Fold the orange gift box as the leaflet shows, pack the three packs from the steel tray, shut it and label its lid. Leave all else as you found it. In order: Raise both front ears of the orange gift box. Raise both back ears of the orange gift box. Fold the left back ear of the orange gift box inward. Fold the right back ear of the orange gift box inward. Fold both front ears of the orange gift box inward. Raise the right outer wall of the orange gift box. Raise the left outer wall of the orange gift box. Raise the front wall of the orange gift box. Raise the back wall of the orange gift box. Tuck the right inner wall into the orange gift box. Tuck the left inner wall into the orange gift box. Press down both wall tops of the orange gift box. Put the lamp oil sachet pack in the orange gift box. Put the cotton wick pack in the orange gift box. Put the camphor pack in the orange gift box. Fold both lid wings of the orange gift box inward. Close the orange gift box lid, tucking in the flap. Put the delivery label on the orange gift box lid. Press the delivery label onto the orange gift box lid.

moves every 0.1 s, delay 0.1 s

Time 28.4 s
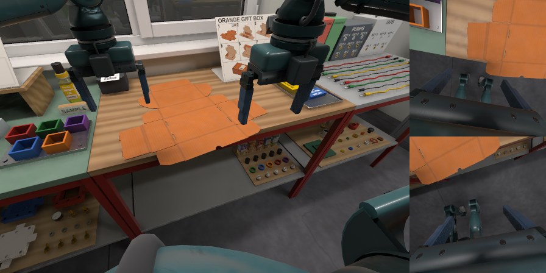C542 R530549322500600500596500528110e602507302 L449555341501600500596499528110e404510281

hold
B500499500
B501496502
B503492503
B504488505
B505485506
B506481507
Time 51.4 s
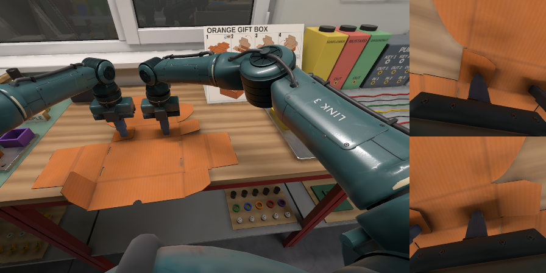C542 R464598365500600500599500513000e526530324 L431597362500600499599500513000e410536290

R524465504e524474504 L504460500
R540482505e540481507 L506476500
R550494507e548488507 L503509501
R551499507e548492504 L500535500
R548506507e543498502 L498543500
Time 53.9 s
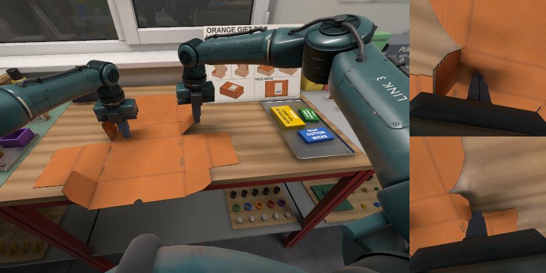C542 R488586369501600500599499513000e549519327 L432600363500600500599500513000e412536291

R469498496
R470499497 L502505500
R471502497
R472508497e474507496
R475515497e474508496
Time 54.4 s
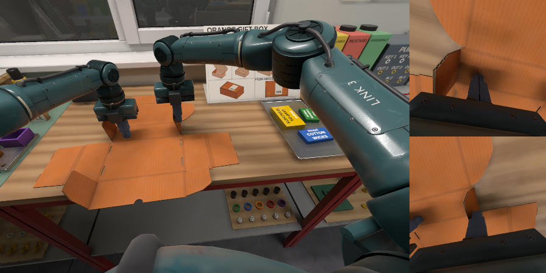C542 R474586367500600500599500513000e537521326 L432599362500600500599500513000e412536291

R480520498
R486523499
R492519500
R497510500 L502502499
R500486500 L503486495
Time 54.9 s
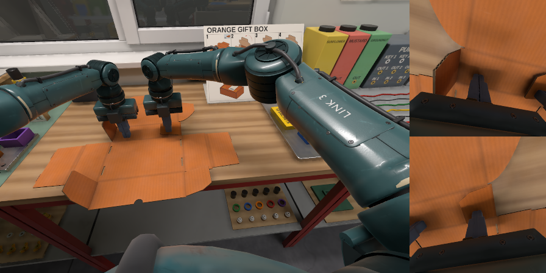C542 R466596366500600500599500513000e527528325 L432599362500600500599500513000e412536291

R503463500 L504470487
R508452495 L504475472501500500500
R514458489e522470499 L505493457e460487477
R522475479e536473501 L506503451e463491474
R530492469e546479501 L507504450e468495476
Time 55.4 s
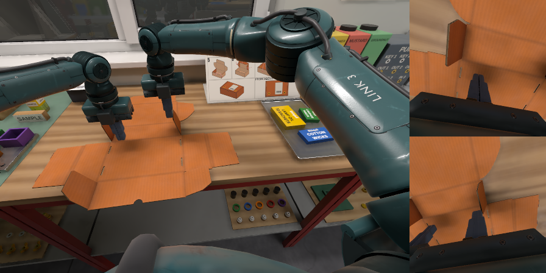C542 R471577363500600501599500513000e533517324 L435591348500600501599500513000e400529284

R533503465e547484500 L507505449e473497475
R532508463499501500500e543490498 L507506449
R531512463e539494497 L507505450
R530515463499500500500e535496496 L507504453
R529516463e532498495 L504503471
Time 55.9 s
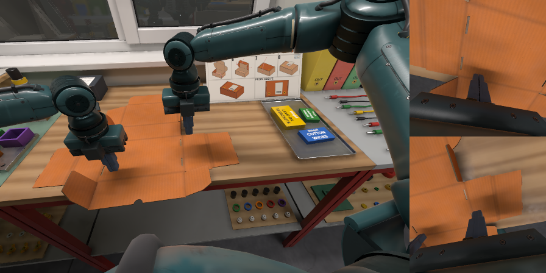C542 R488580343500600501599500512000e557510324 L438593320500600501599500513000e384527271

R529515463e530499494 L501502490
R528514465e528499493
R525513468
R516508480
R507504491
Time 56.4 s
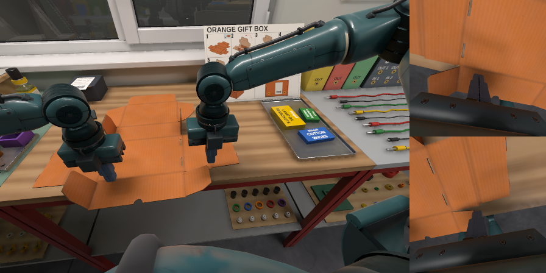C542 R502588324500600500599500513000e573509320 L439594315501600500599500513000e381527268

hold
hold
R500500500
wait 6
R501505500 L500508499501500501500
R502511500500499500500 L500515498
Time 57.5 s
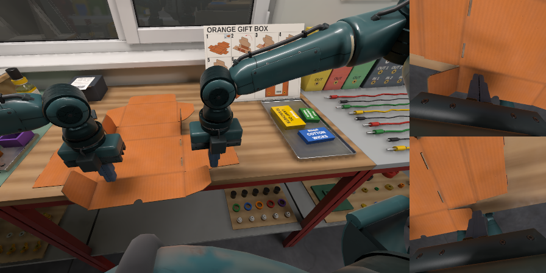C542 R503589323500600500599500513000e575510320 L439594315500600500599500513000e382528268

R502515500 L501516498
R500515500 L500512500
R495510499 L500507500
R490503499 L500506500
R490495500
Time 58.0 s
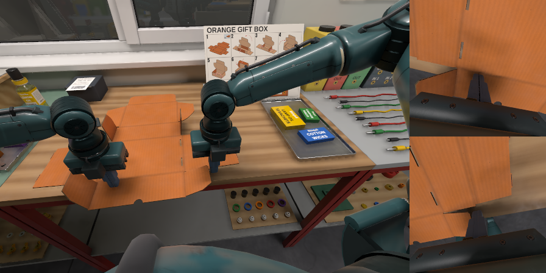C542 R503595323500600500599500513000e573512322 L439599315500600501599500513000e381530269

R490489500
R487486500
R485485499
R483487499e488490499
R481491499
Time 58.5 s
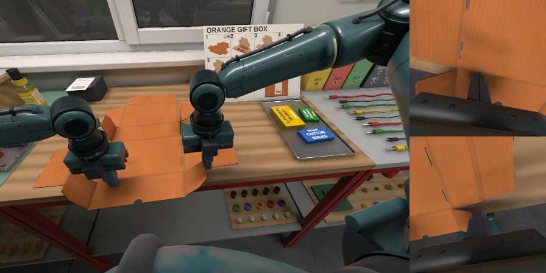C542 R499589322501600500599499514000e569510322 L439599315499600501599501513000e381530269

R475494498
R470496497
R470498497
R470502497
R473509497
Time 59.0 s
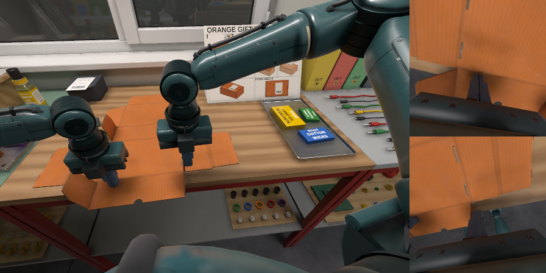C542 R486585321500600500599500513000e557507323 L439599315500600501599500513000e382530269

R475515497
R480520497e477508502
R486522498e482509502 L500502500
R492519499e489508502 L499484500
R496513500 L499462499
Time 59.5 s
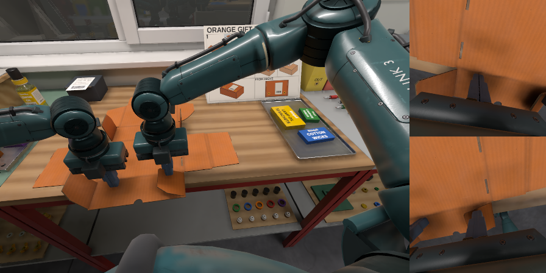C542 R474593319500600500599500513000e544512325 L439599315500600501599500513000e382530269

R499506500 L497449499
L490453498
L474470496
L458487494e482496471
L451497493
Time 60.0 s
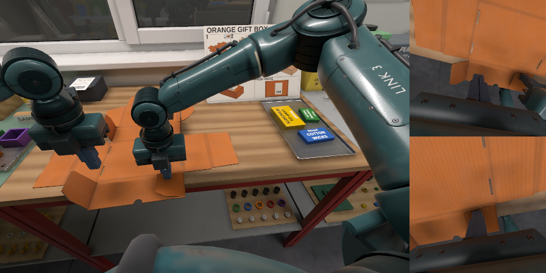C542 R472596319500600500599500513000e542513325 L433578314500600501599500513000e378522262

L453504493
L468523496
L486537499
L503526501
L514507502
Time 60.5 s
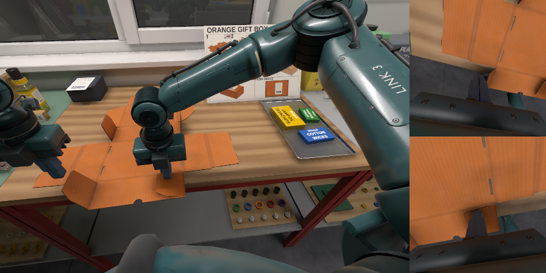C542 R473596319500600500599500513000e542513325 L414586311500600501599500513000e370527250

L521498503
L523497504e510493517
R500503500500500500500 L526499504
L528502504
L527509504
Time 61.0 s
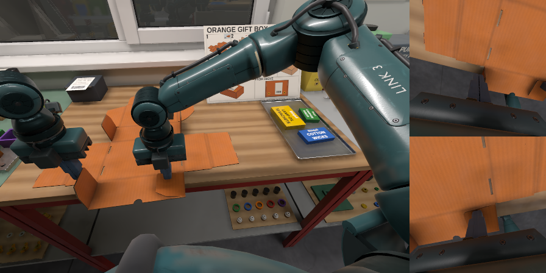C542 R473596319500600500599500513000e542513325 L425587313499600501599501513000e374525257

L524515504
L519520504
L514522503
L509519502
R500499500 L503510501
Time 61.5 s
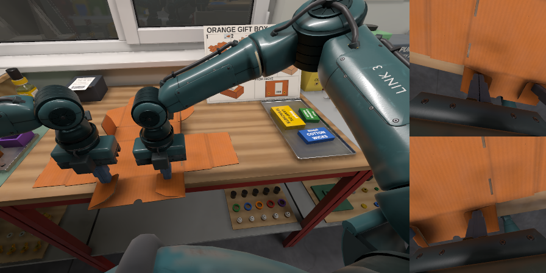C542 R473596319500600500599500513000e542513325 L437595314499600500599501513000e380529267

R502479501500498500500 L499488500
R506458503500494499500 L497467500500500500507e499482495
R514452507499487498500 L497456502e500477495
R522461512498481498500 L497459506500500500512e503480498
R529478518497476497500 L500473514e507488505
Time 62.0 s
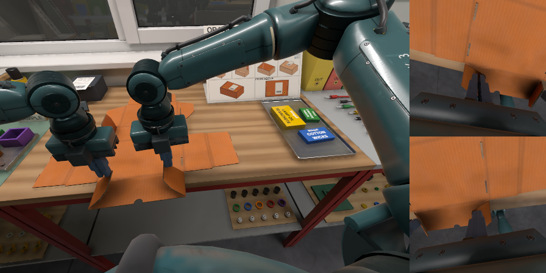C542 R476582320501600500597499524000e548507323 L437585315499600501599500513004e380524266

R533493521497472496500 L503487520499500500515
R535500523497471496500 L503498521
R535501523497471496500e524507500 L502505520500500500515
R535501523497470496500e523506499 L500509520
R535502522498470496500e522506498 L499512519501500500515
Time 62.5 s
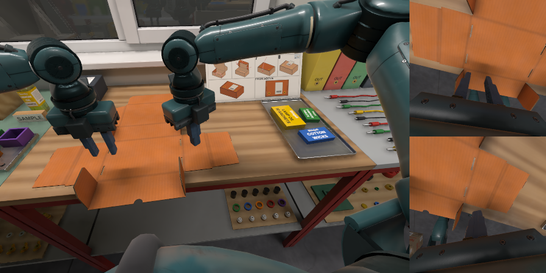C542 R494576332508600497573497569000e563510323 L437579325499600500599501513037e385521271

R535504521498470496500e522507497 L498514518
R535506521498471496500e521508497 L497515518500500500516
R535511519497471496500e521510497 L497516518
R536516517497470496500e522511496 L498516516
R534519515498472496500e520511496 L499509509
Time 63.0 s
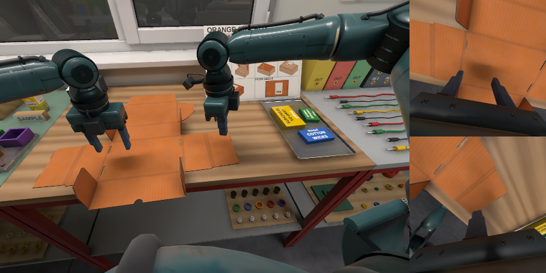C542 R513579343516599499524497597000e575514321 L436587335500600500599500513065e390525276

R530518513498475497500e517510496 L499502503
R520513509498483498500
R509506504500492499500
hold
R501500500
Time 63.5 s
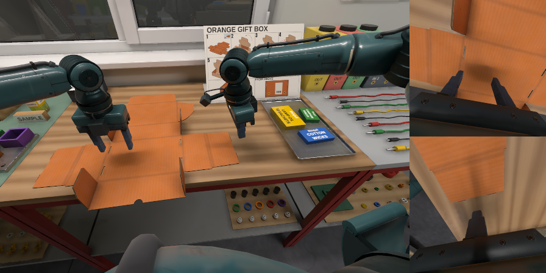C542 R526587349520598503487500599000e583519319 L436589337500600500599500513065e391527277

hold
hold
R498515501 L500517501
R497528501499500499500 L500533501
R497529501499500499500 L500533501
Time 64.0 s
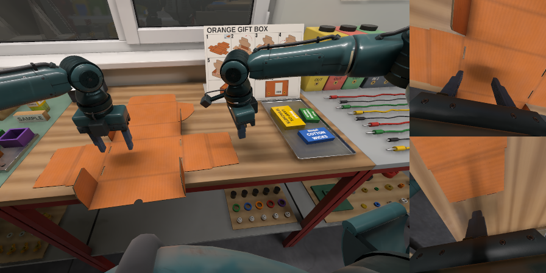C542 R526589349520598503487499599000e583520320 L436591338500600501599500513065e391528278

R497520500 L500522501
R493511499 L500511500
R490504499
R490498500
R494494500500500502500
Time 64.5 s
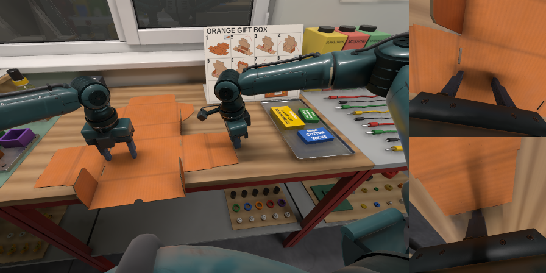C542 R523598350521598503487500599000e579524323 L436600338500600501599499513064e391533279

R500494502499500507500e513497494
R503499502498500512500
R503506501498500513500
R500510501498500512500
R497507500499500508500
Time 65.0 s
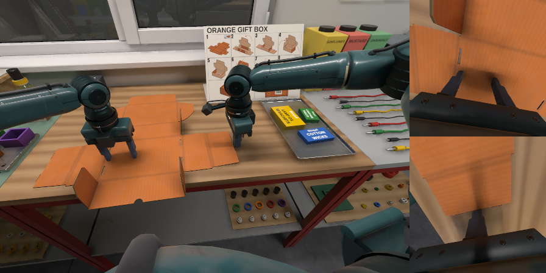C542 R523598349507600501487500599000e586525320 L436599338501600501599499513064e391532279

R495503500
R495498500
R496492500
R495486500499500504500
R493484500499500509500
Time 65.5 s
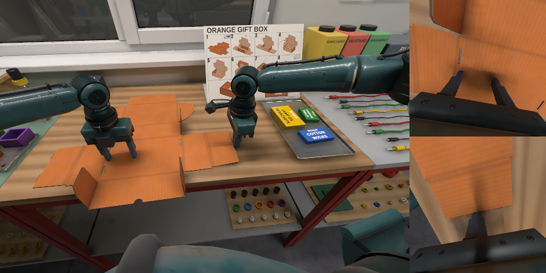C542 R522597349500600500487500599000e589526318 L436599338501600501599499513064e391532279

R490485500498500516500
R488486499497500521500
R491492500498500515500
R495498500499499506500
hold
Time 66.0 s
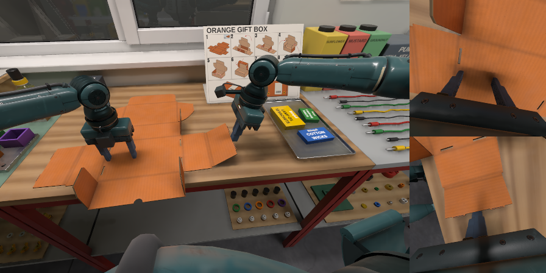C542 R519590349476597497487500599000e597528313 L436599338501600501599499513064e391533279

hold
R491498500498500513500e511504492
R484495498496500525500
R482494498495500531500
R481496498495500530500
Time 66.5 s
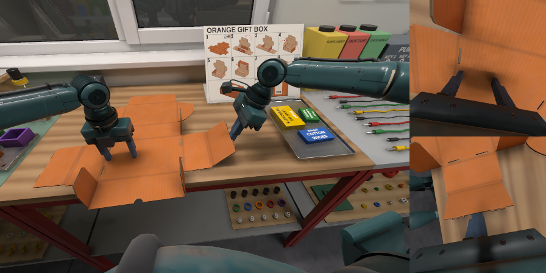C542 R516588349458590494486500599000e601531310 L436599338501600501599499513064e391532279

R482499499497501522500
R481503499499501513500
R482510498500500504500
R486515499500500498500
R488516499500500495500e488498511
